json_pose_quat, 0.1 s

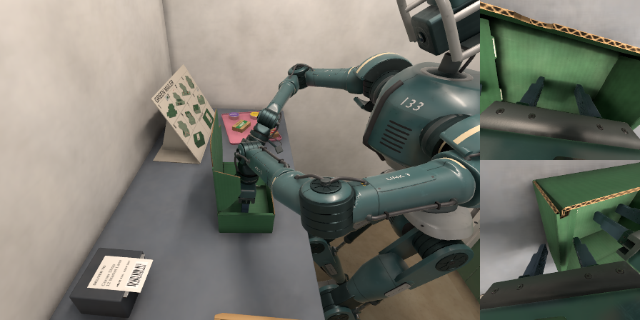R 488 -129 45, 44 36 -82, -17 93 32, 51. L 479 15 15, 6 0 -100, 0 100 0, 59. Base. Camera 505 595 615, -2 -81 -58, -100 1 2
{"right": {"position": [0.488, -0.129, 0.045], "rotation": [0.237, -0.044, 0.954, 0.178], "gripper": 0.051}, "left": {"position": [0.479, 0.015, 0.015], "rotation": [0.031, -0.001, 1.000, 0.001], "gripper": 0.059}, "base": [0.000, 0.000, 0.000]}

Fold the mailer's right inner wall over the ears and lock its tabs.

{"right": {"position": [0.486, -0.135, 0.032], "rotation": [0.237, -0.026, 0.965, 0.106], "gripper": 0.034}, "left": {"position": [0.478, 0.013, 0.003], "rotation": [0.031, -0.001, 1.000, 0.000]}}
